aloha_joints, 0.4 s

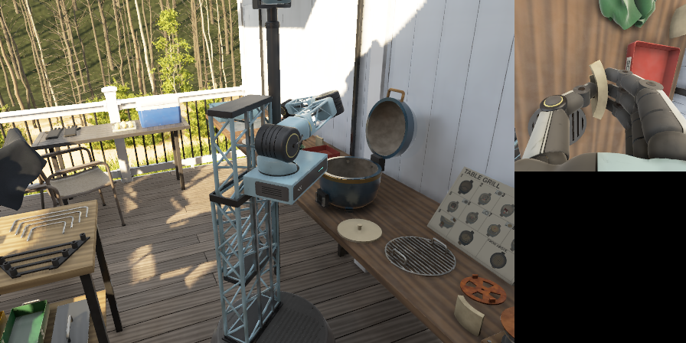R joints -83 83 72 68 -96 63 102, -297 874 134, -5 37 -93, 60 75 27, 11, tips 0 -17 175, 30 14 177, 0 17 178, -30 14 177. Torso joints 612. Base. Camera 690 -1177 894, -49 78 -38, 86 51 -5
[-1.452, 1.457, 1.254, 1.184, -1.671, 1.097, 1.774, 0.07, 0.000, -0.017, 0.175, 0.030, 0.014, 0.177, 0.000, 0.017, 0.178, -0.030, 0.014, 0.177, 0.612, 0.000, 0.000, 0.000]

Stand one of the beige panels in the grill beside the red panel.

[-1.318, 1.367, 1.272, 1.335, -1.645, 1.155, 1.301, 0.00, 0.000, -0.004, 0.169, 0.030, 0.009, 0.175, 0.000, 0.009, 0.175, -0.030, 0.010, 0.176, 0.614, 0.000, 0.000, 0.000]
